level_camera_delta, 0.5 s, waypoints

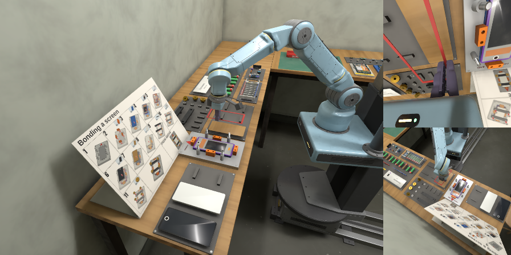R 95 539 789, 0 100 1, -35 1 -94, 4. Base. Camera 619, -2 60 80, 100 3 0

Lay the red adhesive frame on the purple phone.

R446498380500501501496
